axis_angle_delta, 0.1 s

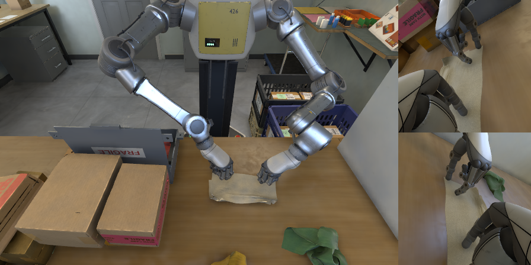R 632 -9 16, 1 0 -100, 58 81 1, 23, tips 14 24 134, 16 78 135, 7 47 80, -11 43 71. L 651 171 16, 0 -1 -100, -36 93 -1, 22, tips 14 -24 134, 16 -78 135, 7 -47 80, -11 -43 71. Base. Camera 1099 -71 682, -72 -3 -69, -3 100 -1

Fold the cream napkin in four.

right position: 0.1 0.0 -0.3; rotation: 0.06 0.71 -0.70 0.1; gripper: 2.0; thumb: 0.0 0.2 0.0; index: 0.0 -0.3 0.0; ring: 0.0 0.0 0.0
left position: 0.1 -0.1 -0.3; rotation: -0.43 0.85 0.32 0.1; gripper: 1.8; thumb: 0.0 -0.4 0.0; index: 0.0 0.4 0.0; middle: 0.0 -0.1 0.0; ring: 0.0 0.0 0.0
base: 0.0 0.0 0.0
